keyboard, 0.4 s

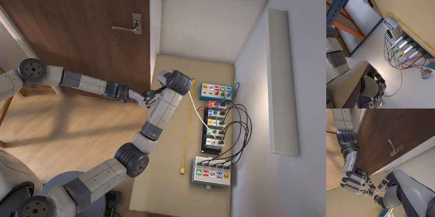R 48 948 509, 11 99 -2, -44 7 89, 10, tips 15 28 124, 16 64 126, 6 43 74, -10 40 66, -21 39 59. L 32 977 501, 91 -12 40, -39 4 92, 0, tips 16 -38 124, 16 -56 126, 7 -45 62, -10 -43 56, -22 -41 51. Base. Camera 2000, 4 91 40, 100 -4 0

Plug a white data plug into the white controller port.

R> f3 x6 thumb 1 3 0 index 1 -5 -2 middle 0 1 -1
